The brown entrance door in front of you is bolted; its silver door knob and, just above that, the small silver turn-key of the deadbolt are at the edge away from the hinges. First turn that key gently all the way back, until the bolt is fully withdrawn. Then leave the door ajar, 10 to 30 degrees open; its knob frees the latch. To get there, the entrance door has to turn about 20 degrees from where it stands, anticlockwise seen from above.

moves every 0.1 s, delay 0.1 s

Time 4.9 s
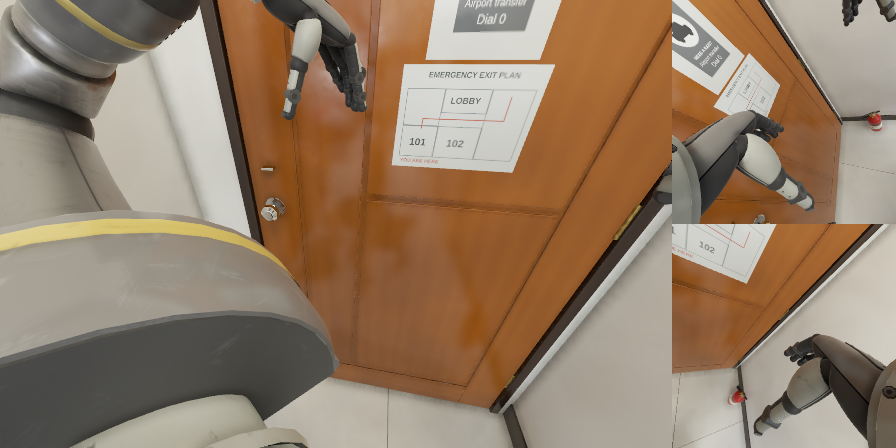C533 R569523295500600500583500556081t513490603i518589604m503590605r489590602l476588586e590493214 L498515330500600500417500444081t513510603i518411604m503411605r489410602l476412586e416519323

hold
L501496507501501499500t500497501i500503501m500504500r500504500l500503501
L503490518503503496500t500493501i500507501m500507500r500507500l500505503
L506483530506505493500t500490501i500510501m500510500r500510500l500507504
L507479539508506491500t500489500i500511500m500511500r500511500l500506503
L507476543509507489500t500489500i500510500m500511500r500511500l500506503
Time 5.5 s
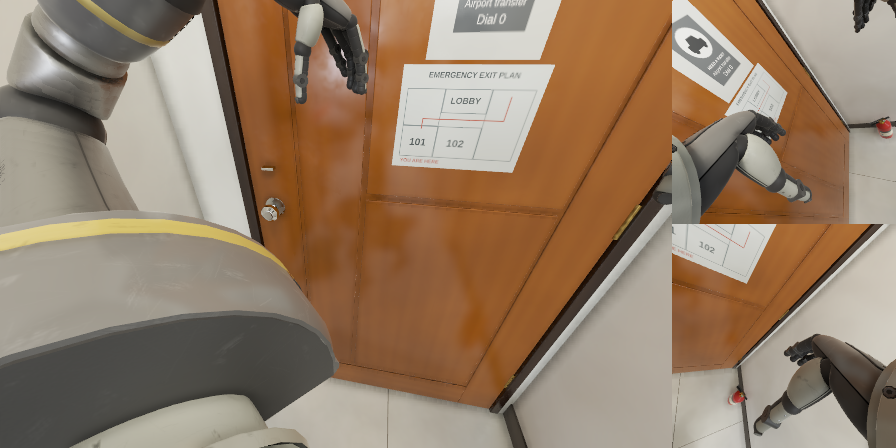C533 R569523295500600500583500556081t513490603i518589604m503590605r489590602l476588586e590493214 L500509342509599507414511450067t513500605i518422606m503421605r490420602l477419589e418521326

L507475543510507488500t500489500i500510500m500511500r500511500l500507502
L505477540510506487500t500489500i500511500m500511500r500511500l500509502
L502481536510506486500t500488500i500511500m500511500r500511500l500511501
L500486525510505488500t500496500i500501500m500501500r500505500l500508500
L497494515508502490500t501485497i500507499m500504499r500505500l500508500
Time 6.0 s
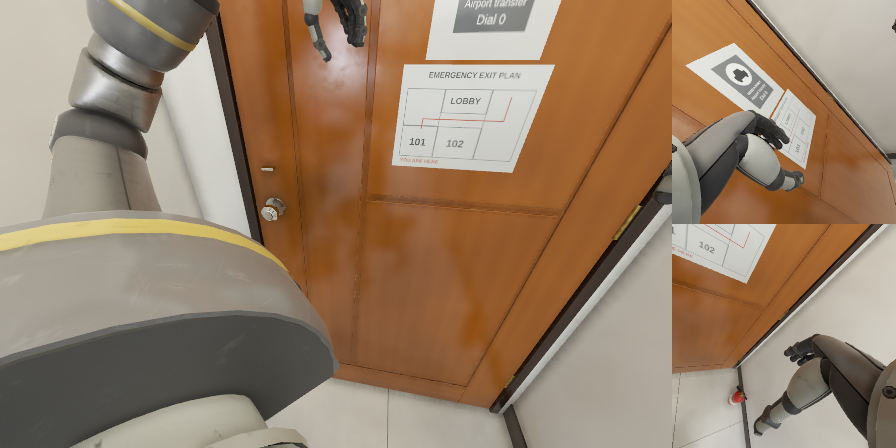C533 R569523295500600500583500556081t513490603i518589604m503590605r489590602l476588586e590493214 L503498361531593520415537463037t513486605i518436606m503436605r490436602l477431592e423528332

L496499508506500491500t500501500i500503500m500502500r500502500l500499500e559549533
L493506507505498491500t500499500i500505500m500505500r500503500l500502500e542541518
L485511501507496490500t500499500i500502500m500501500l500503500e529542507
L477521495509494488500t501483496i500509498m500504499e523551500
L474530494509491488500t500499500i500501500m500502500l500501500e514558491
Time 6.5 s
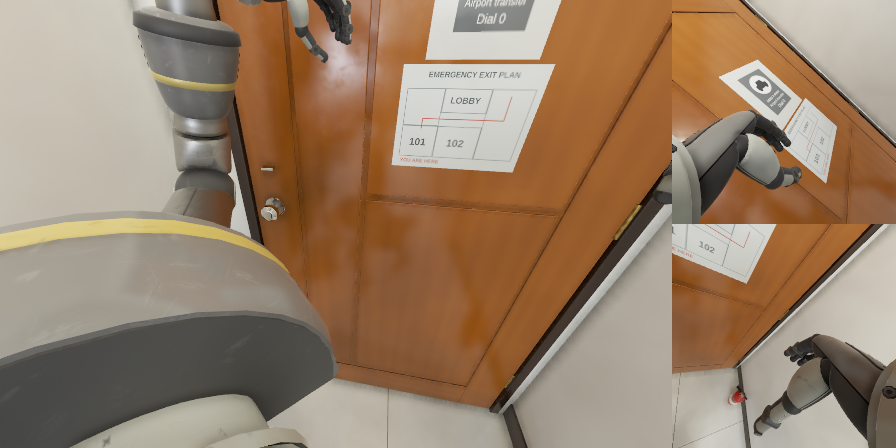C533 R569522295500600500583500556081t513490603i518589604m503590605r489590602l476588586e590493214 L497501364549580535426559467024t513477603i518442605m503439605r490439602l477437592e449557344

L473536494509489489500t500494499i500504499m500503500l500501500e504559482
L471538495510488490500t499509502i500495501m500500501e499560475
L471539497510488491500e503560470
L472539502509488491500
L473538506510488491500i500499500
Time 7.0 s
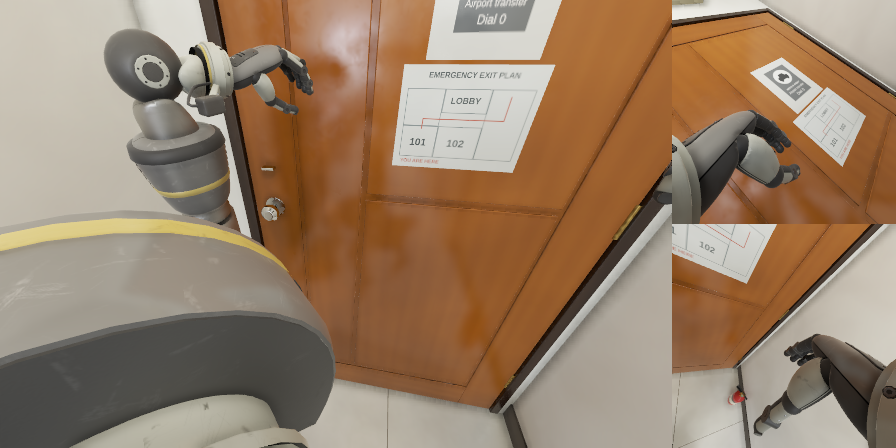C533 R569523295500600500583500556081t513490603i518589604m503590605r489590602l476588586e590493214 L483521363553561559447578466027t512480604i518440605m503441606r490439602l477438592e453589331

L474538509510488492500
L474538512510488492500
L475538516510488491500
L476537519510488491500
L477536522510488491500
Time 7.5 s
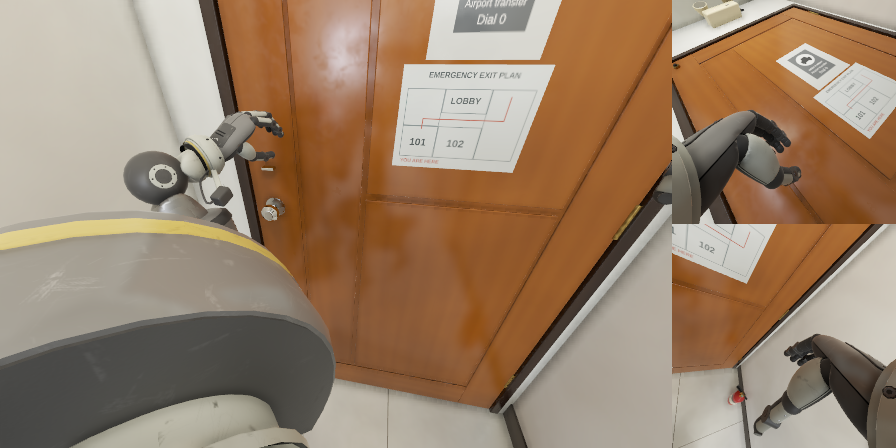C533 R569523295500600500583500556081t513490603i518589604m503590605r489590602l476588586e590493214 L469540371546540579468591473028t512481604i518441605m503440606r490439602l477438592e472611311

L477535524511488492500e538513475
L477535527511488492500e536506482
L477534529511488491500e530501489
L478533532511488491500e525498496
L479532533511488492500e525491507
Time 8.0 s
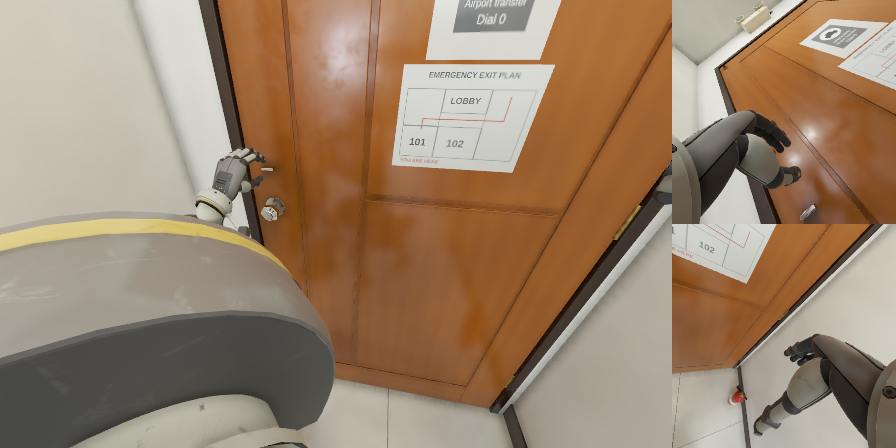C533 R569523295500600500583500556081t513490603i518589604m503590605r489590602l476588586e590493214 L456558386532516593489599487028t512481604i518441605m503440606r490440602l477438592e489614303

L482528530510490493500e521488513
L486522525508492494500e513489513
L490515518505494496500
L493510512503496497500
L496505506502498499500
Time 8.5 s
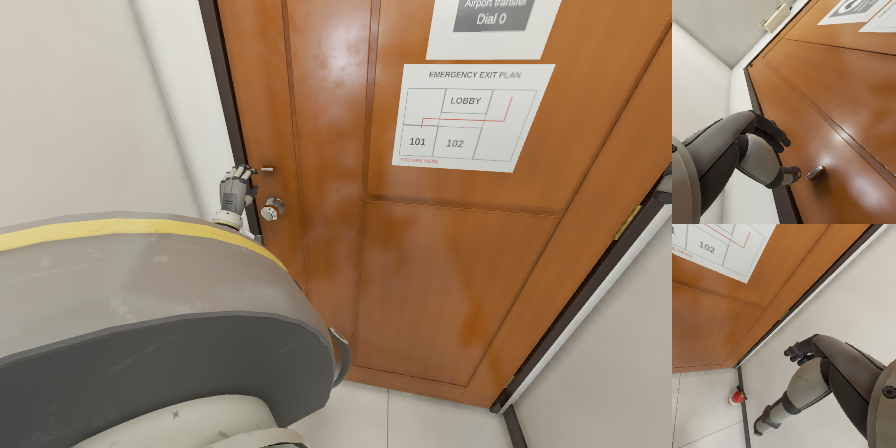C533 R569523295500600500583500556081t513490603i518589604m503590605r489590602l476588586e590493214 L449568398520501598500600499028t512481604i518441605m503440606r490440602l477438592e495609308

L499502503501499500500
hold
hold
hold
L503499511
L507499523
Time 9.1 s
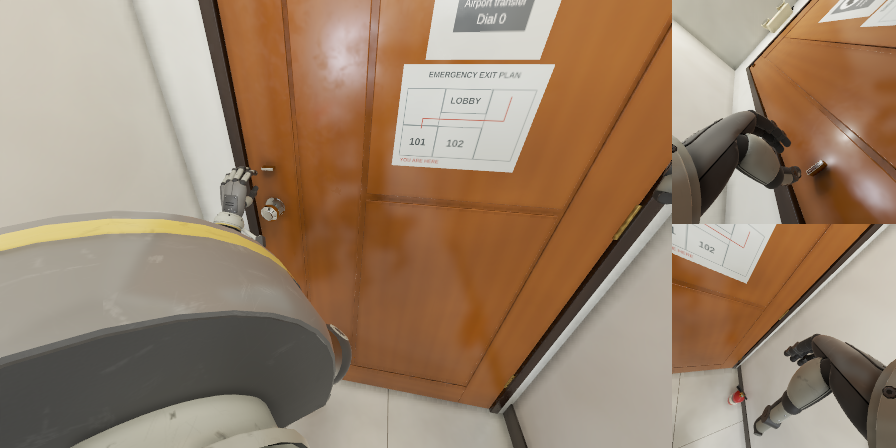C533 R569523295500600500583500556081t513490603i518589604m503590605r489590602l476588586e590493214 L448569399519500598500600500028t512481604i518441605m503440606r490440602l477438592e495608309

L511499533
L512499536
L510499532
L506500525t500498500i500501500m500502500r500502500l500501500
L503500517t500495500i500504500m500506500r500505500l500505500
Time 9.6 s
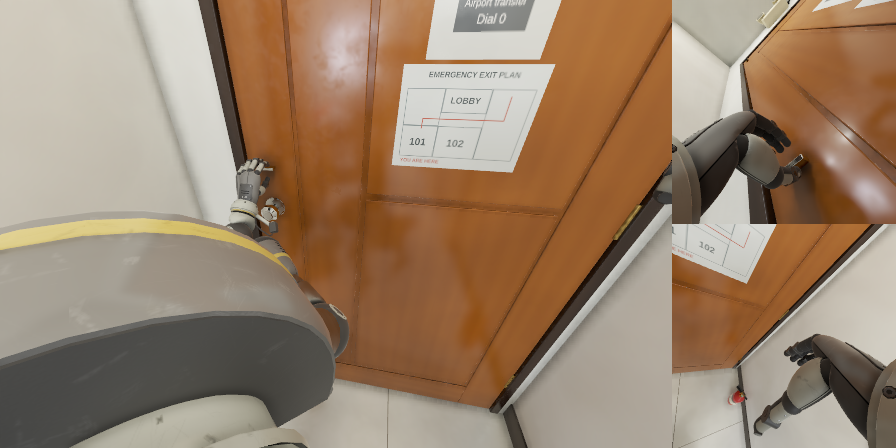C533 R569523295500600500583500556081t513490603i518589604m503590605r489590602l476588586e590493214 L453568415519500598500600500028t512481604i518441605m503440606r490440602l477438592e494603317

L502500511r500505500
L501500506t500495500i500504500m500505500r500505500l500505500
Lt500496500i500504500r500504500l500504500
Lt501493498i500504499m500503499
Lt501500500i500501500m500501500
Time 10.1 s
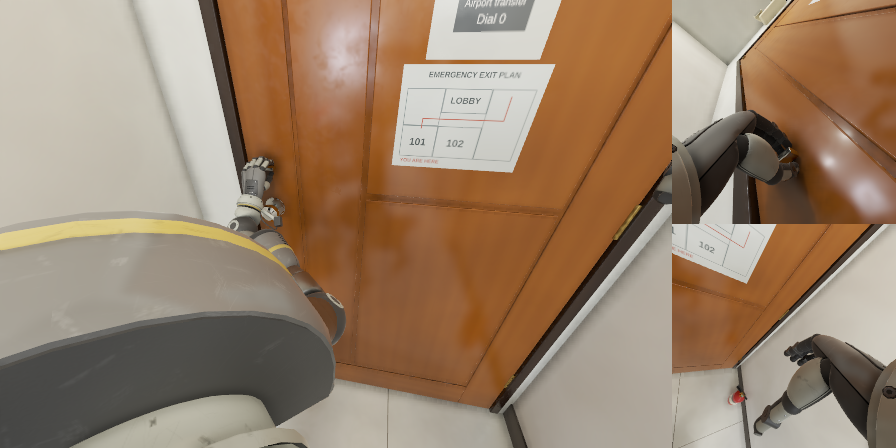C533 R569523295500600500583500556081t513490603i518589604m503590605r489590602l476588586e590493214 L454568420519500598500600500016t512475604i518445605m504447606r490446602l477444592e493601320

Lt500498500i500503500m500502500r500502500l500502500
Lm500505500r500505500l500505500
Lt499497501i500504501r500505500l500506500
Lt500497500i500504500m500505500r500505500l500506500
Lt500496500i500505500m500500499r500506500l500506500
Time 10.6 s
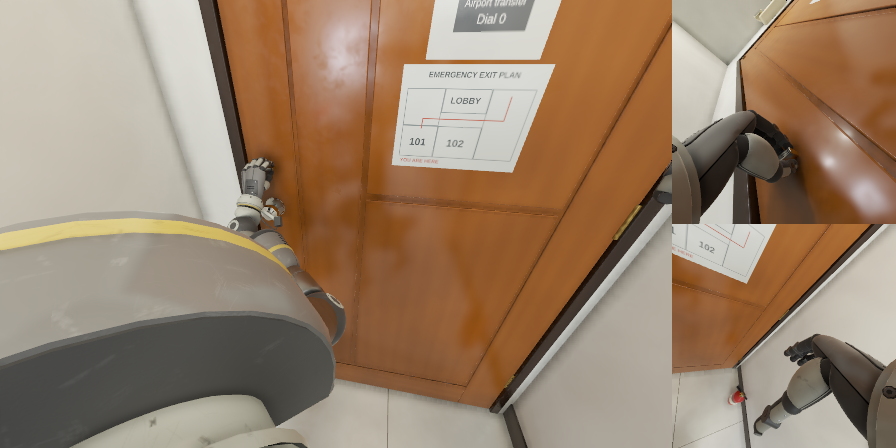C533 R569523295500600500583500556081t513490603i518589604m503590605r489590602l476588586e590493214 L454568420519500598500600500008t513471605i518450606m503451606r490451602l477451592e493601320

Lt500495500i500507500r500500499
Lt501493498i500504499m500504499r500503499l500504500
Lt502481492i499511495m500507498r501505498
Lt504470484i499518490m500511496r501505498
Lt505468482i499519489m501511495r501506497
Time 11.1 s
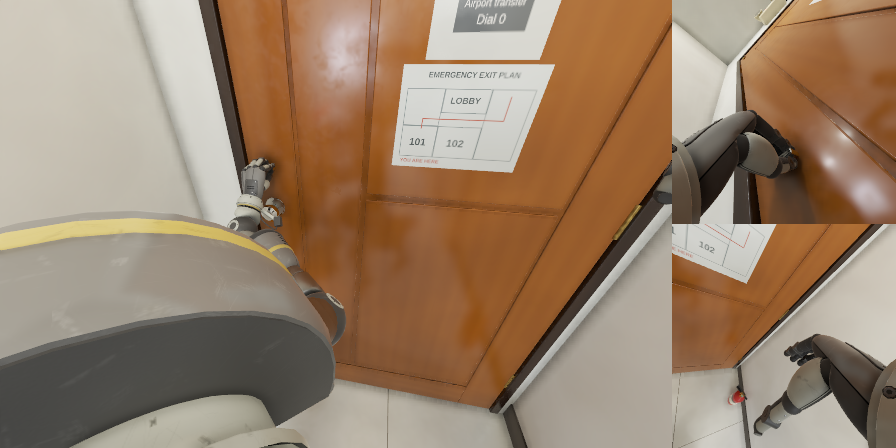C533 R569523295500600500583500556081t513490603i518589604m503590605r489590602l476588586e590493214 L454568420519500598500600500003t513469604i517453607m503453606r489453603l477457592e493601320

Lt505468481i500520489m501512494
Lt505468482l500502500
L500500500499500498500t504469482
L500500500498500490500r501505498
L500499500497500481500e521491500
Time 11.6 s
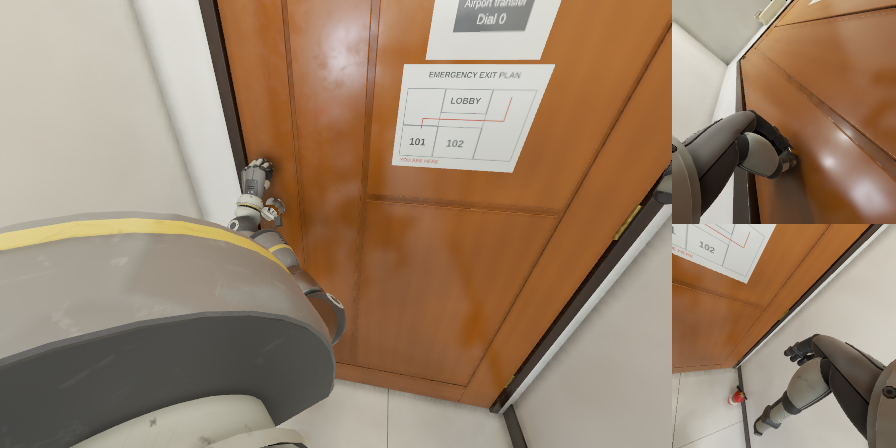C533 R569523295500600500583500556081t513490603i518589604m503590605r489590602l476588586e590493214 L454568420519500598502600499002t513468604i517453605m502453605r490453602l477459592e495600320

L499498500495500473500
L499498500494500469500
L499498500494500468500
L499498500494500468500e530481500
L499499500494500468500
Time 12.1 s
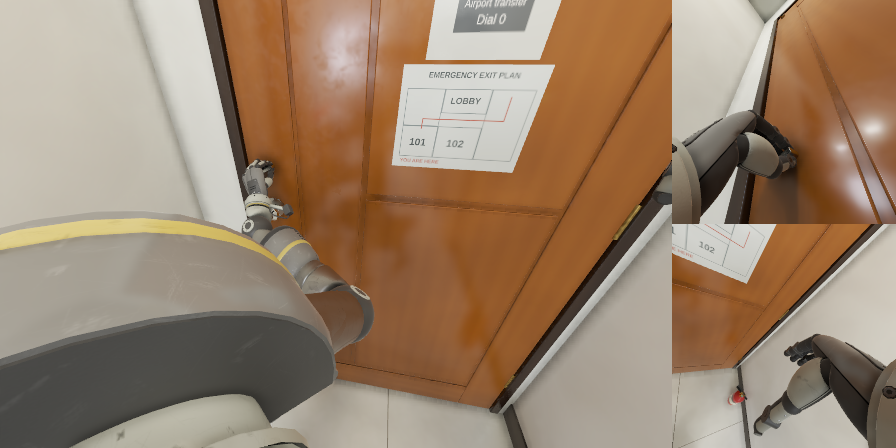C533 R569523295500600500583500556081t513490603i518589604m503590605r489590602l476588586e590493214 L454567420519500598551586490002t513467604i517453605m502453605r490454602l477459592e510593319

L498499500494500468500e530471504
L498499500494500468500t503469482m502512494r500503499
L498499500494500467500
L498499501494500467500e526440515
L498499501494500468500
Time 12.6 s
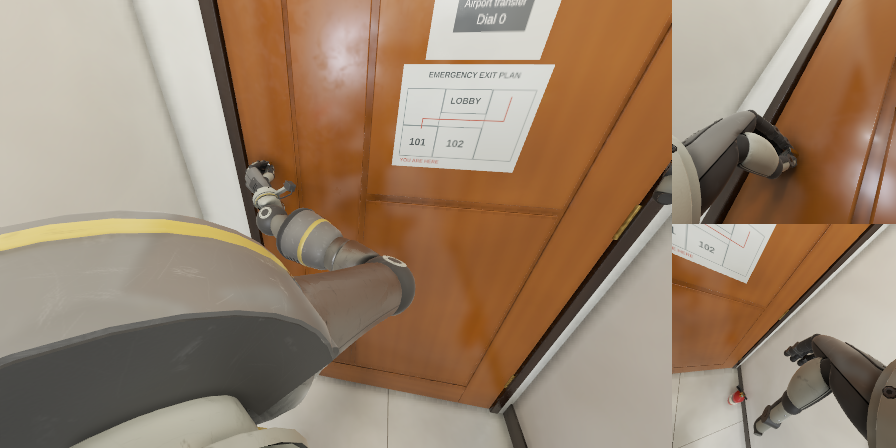C533 R569523295500600500583500556081t513490603i518589604m503590605r489590602l476588586e590493214 L453566420519500598587547484002t514468604i517453605m504453605r490454602l477459592e522578322

L498499501494500470500
L498499500494501473500
L498500500495501478500
L499500500497500484500
L499500500498500491500i499518491r500505498
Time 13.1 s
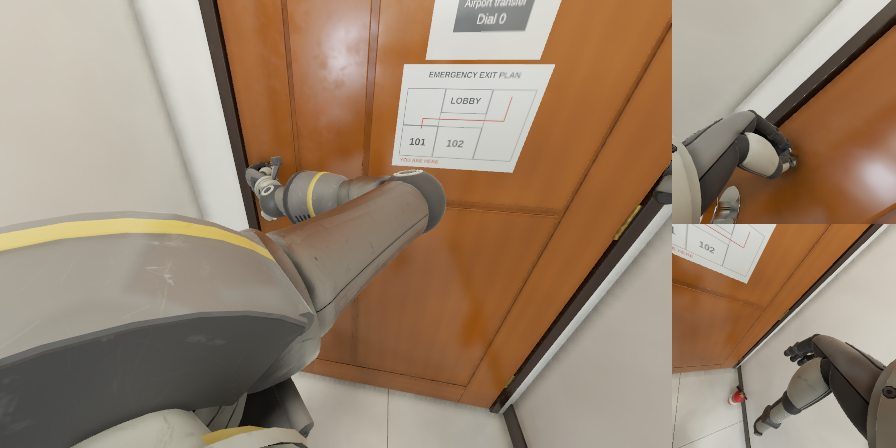C533 R569523295500600500583500556081t513490603i518589604m503590605r489590602l476588586e590493214 L452566420519500598598496481002t513468604i517454605m505453605r490452603l477459592e527545329

hold
Lt504467482i499516492r501507497
hold
Lt503474488i499512495m499510495r501505498
Lt501491497i500504499m500503499r500502500
Lt500501500i500499500m501500500r499500500
Lm501499500r499499500l500499500
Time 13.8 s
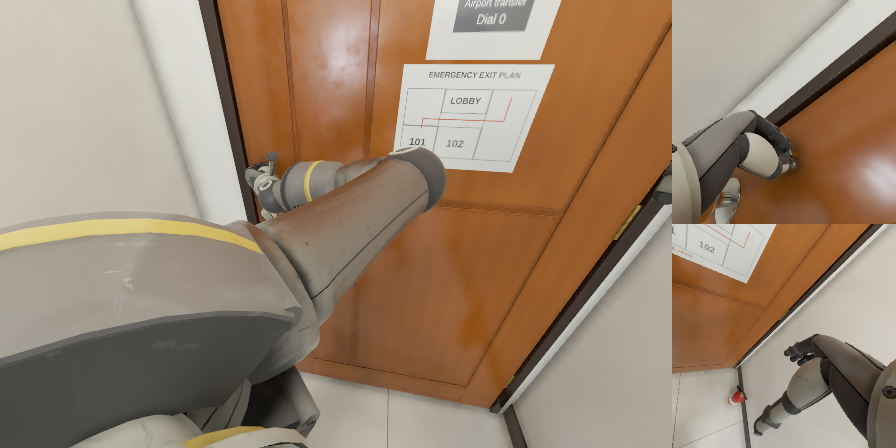C533 R569523295500600500583500556081t513490603i518589604m503590605r489590602l476588586e590493214 L452566420519500598597488481003t512470604i519455605m504453606r490451603l477459592e526539330

Li500499500r500499500l500498500
Lt500500499i500499500m500499500r500498500
Lt500502500i500497500m500497500r500496500l500496500
Lt500506500i500493500m500493500r500494499l500494500
Lt501505500m499494499r500496499l500491500
Lt501503500l500490500
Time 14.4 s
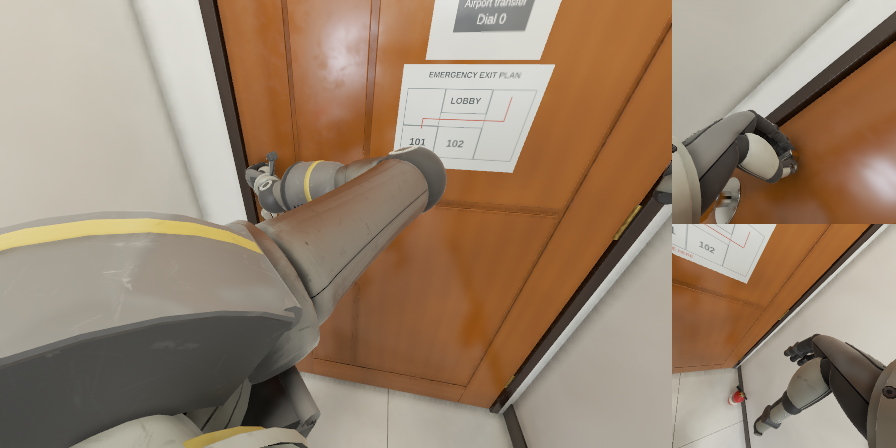C533 R569523295500600500583500556081t513490603i518589604m503590605r489590602l476588586e590493214 L452566420519500598597488481014t512475604i518449605m505447606r489446603l477454592e526539330

Lt501500500m499499500l501494500
Li499499500r501500500l500495500
hold
hold
L498501491t500503500i500496500m500497500r500497500l500496500e502497498
